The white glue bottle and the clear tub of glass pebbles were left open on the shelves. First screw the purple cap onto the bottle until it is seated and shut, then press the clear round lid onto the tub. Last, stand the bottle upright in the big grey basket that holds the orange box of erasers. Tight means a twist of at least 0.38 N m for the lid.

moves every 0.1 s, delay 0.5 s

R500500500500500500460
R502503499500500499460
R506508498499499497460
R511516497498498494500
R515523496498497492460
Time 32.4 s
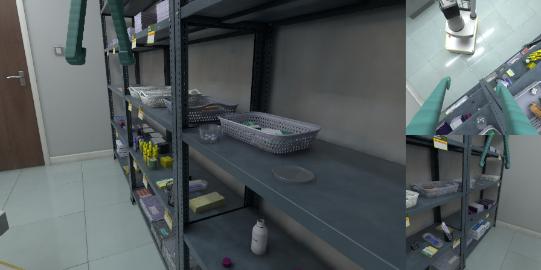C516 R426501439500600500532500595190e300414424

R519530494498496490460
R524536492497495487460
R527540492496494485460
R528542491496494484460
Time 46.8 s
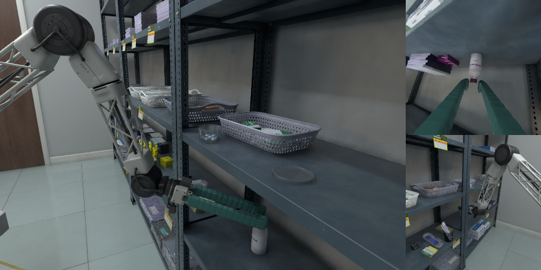C516 R551627437596528491510500600043e401479439

R500500498501483499500
R500500501501479499500
R499501500500477499500
R499501500500476499500
R499501500501476499500
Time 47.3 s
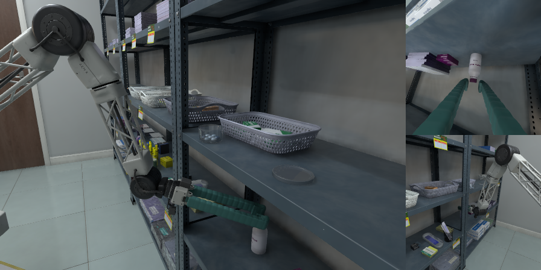C516 R552627437596527495505500600043e401479438

R499501499501476500500
R498500500501476500500
R498500499501476499500
R499502499501475499500
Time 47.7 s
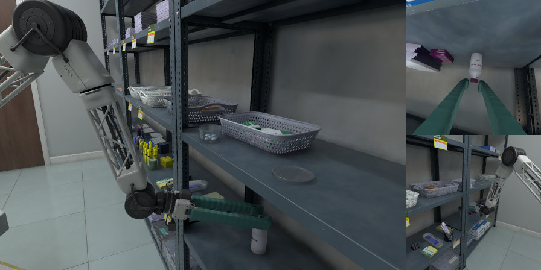C516 R552627437594526521478501597043e403480418

R499501499501474499500
R499500500502473499500
R498501499502473499500
R498502498501475499500
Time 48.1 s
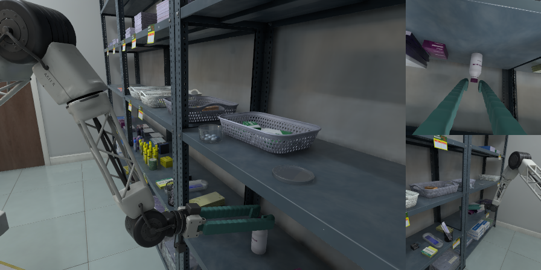C516 R551627437583525550448500586043e405485397

R499501499501477499500
R499501499502479499500
R499501500503481499500
R499500501503483499500
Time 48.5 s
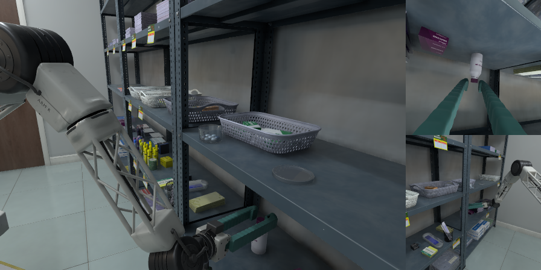C516 R551627438563524574424500565043e410499380

R500500501503485499500
R500500501503487498500
R499500501504491498460
R499499502504496499460
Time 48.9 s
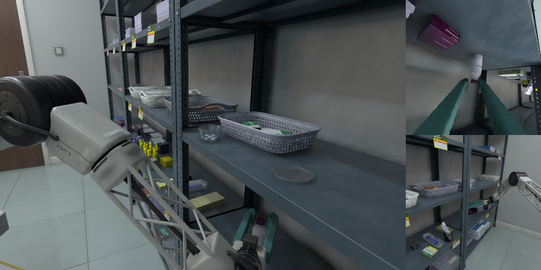C516 R551628437531524592405499532043e419522370

R501499501503500499460
R501498501
R500500501501500500461
R500499501500500500500
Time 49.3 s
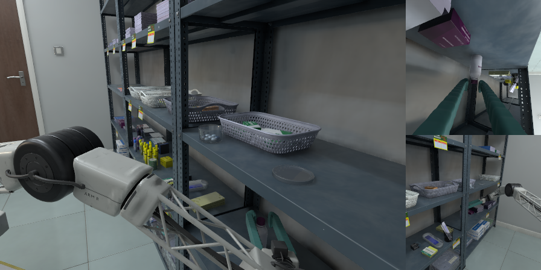C516 R550628436509524597400499510043e427549369

hold
hold
hold
hold
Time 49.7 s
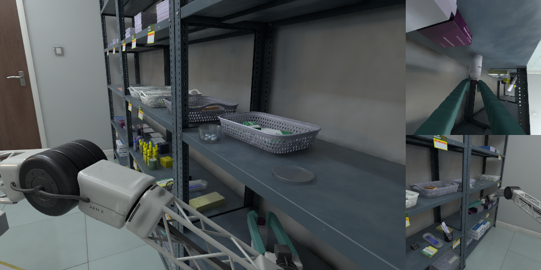C516 R550628436508521597400500508029e428556368

R500501500
R500505500
R500508500499502500500
R500509501499507500500
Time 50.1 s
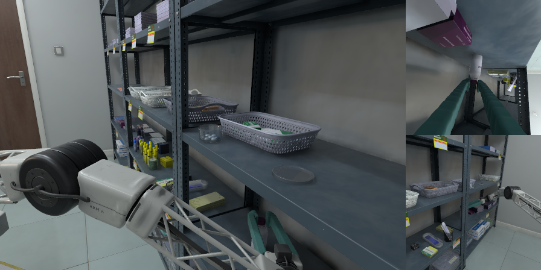C516 R550628437508521597400500508028e428556368

R501510501499511500500
R501510501498514501500
R501510501498515501500
R500510501498517501500
R500510501498518501500
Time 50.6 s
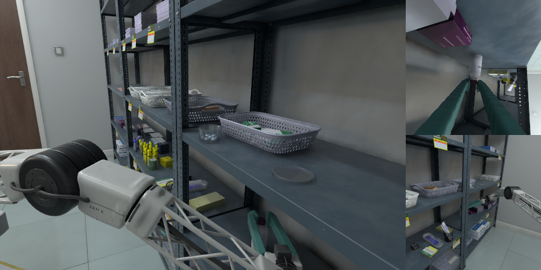C516 R550628437509521597400500509028e428555368

R500510501497519501500
R500510501498518502500
R501510501498518502500
R501510501498518502500
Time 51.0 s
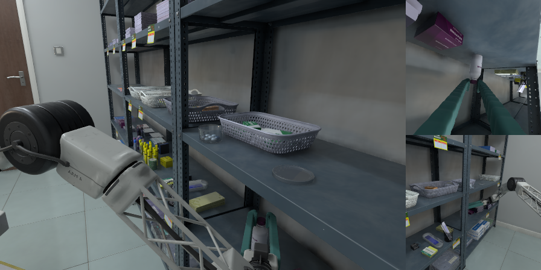C516 R550628437525520595403500526028e422532369

R500510501498519502500
R500510501499519502500
R500510501499519502500
R501510501499519502500
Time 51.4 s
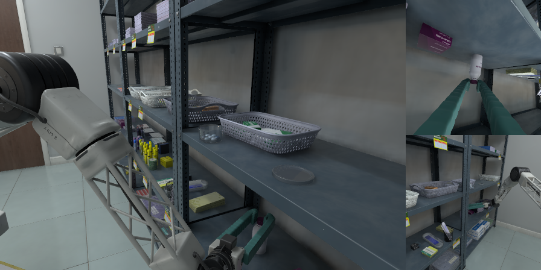C516 R550628437553520582416500554028e414510374

R501510501499520502500
R500510501500520502500
R500510501500520502500
R501510500500521502500
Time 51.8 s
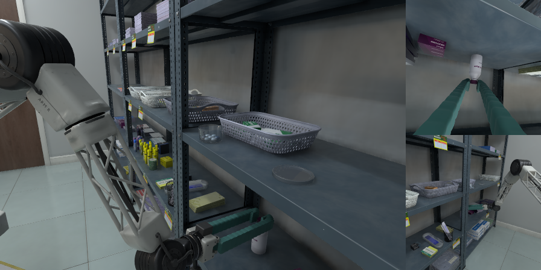C516 R550628437574520564434500575028e410496384

R501510500500521502500
R500510500500521502500
R500510500500521502500
R500510500500521502500
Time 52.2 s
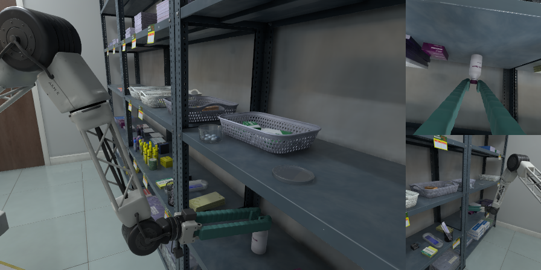C516 R550628437589520542457500590028e408489399

R499509500500518501500
R499507501501513501500
R499503500501507501500
R500500500501503501500
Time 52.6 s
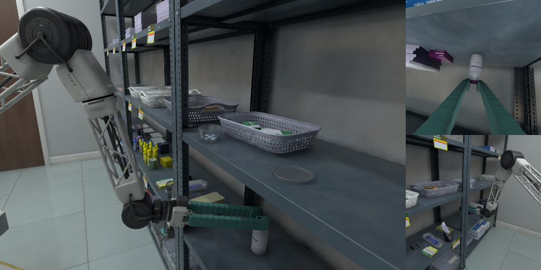C516 R551628437596520519480500598028e407485420

R500499500
R500499500500500500500
hold
hold
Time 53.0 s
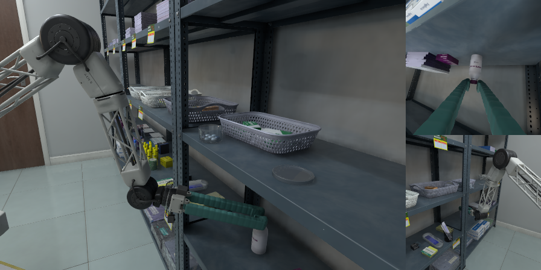C516 R550628437598520494506501600028e405485439

hold
R500500500
R500500500500500500515
hold
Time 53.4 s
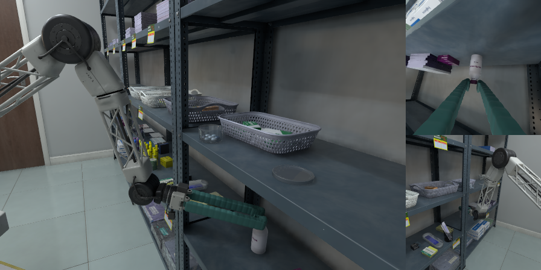C516 R550628437597521490510500599028e405485440

hold
hold
R500500500
hold
R500500500500499500500
